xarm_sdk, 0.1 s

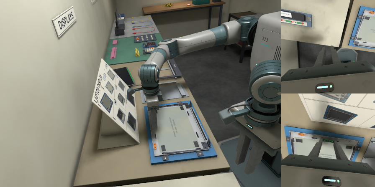R 691 -41 48, -1 -1 -100, -21 -98 1, 49. L 563 369 188, 0 -1 -100, 8 -100 1, 22. Base. Camera 875 619 660, -17 -82 -55, -96 27 -11
right.set_servo_cartesian([690.6, -40.6, 47.7, 179.6, 0.2, -12.3])
right.set_gripper_position(326)
left.set_servo_cartesian([562.8, 369.0, 188.0, 179.6, 0.0, 4.7])
left.set_gripper_position(146)
base.move(0.0, 0.0, 0.0)

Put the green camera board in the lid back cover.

right.set_servo_cartesian([697.9, -26.9, 39.7, 179.8, -0.1, -12.2])
right.set_gripper_position(306)
left.set_servo_cartesian([562.8, 368.3, 188.3, 179.7, 0.0, 4.7])
